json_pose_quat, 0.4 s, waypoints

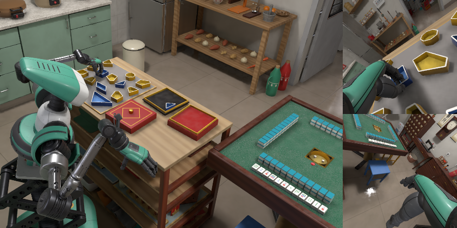R 393 -458 259, 1 1 -100, 94 -33 0, 96, tips 15 -12 123, 21 106 124, 4 106 125, -13 107 122, -28 104 102. L 350 677 38, 14 11 -98, -76 -63 -18, 0, tips 15 -41 124, 23 -54 125, 6 -53 125, -10 -40 63, -21 -39 56. Base. Camera 211 -1381 1194, 25 77 -58, 96 -26 6
{"right": {"position": [0.393, -0.458, 0.259], "rotation": [0.002, -0.815, -0.579, -0.006], "gripper": 0.096, "thumb": [0.015, -0.012, 0.123], "index": [0.021, 0.106, 0.124], "middle": [0.004, 0.106, 0.125], "ring": [-0.013, 0.107, 0.122], "little": [-0.028, 0.104, 0.102]}, "left": {"position": [0.350, 0.677, 0.038], "rotation": [0.080, -0.902, 0.423, -0.040], "gripper": 0.000, "thumb": [0.015, -0.041, 0.124], "index": [0.023, -0.054, 0.125], "middle": [0.006, -0.053, 0.125], "ring": [-0.010, -0.040, 0.063], "little": [-0.021, -0.039, 0.056]}, "base": [0.000, 0.000, 0.000]}

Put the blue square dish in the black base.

{"left": {"position": [0.373, 0.651, 0.086], "rotation": [0.079, -0.887, 0.452, -0.042], "thumb": [0.017, -0.057, 0.119], "index": [0.022, -0.046, 0.122], "middle": [0.005, -0.044, 0.122], "ring": [-0.010, -0.040, 0.059], "little": [-0.021, -0.040, 0.053]}}
